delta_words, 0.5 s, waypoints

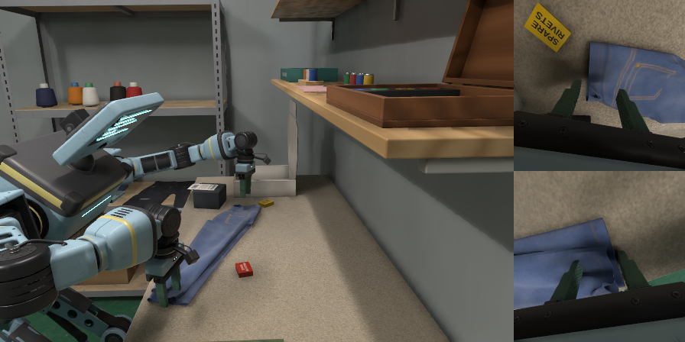R -224 546 817, 1 100 8, -28 8 -96, 54. L -51 481 1400, -2 100 -9, -28 -9 -96, 54. Base. Camera 561, 0 27 96, 100 1 0

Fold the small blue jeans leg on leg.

R down 3 away 1 tipaway 0 close 7 L right 0
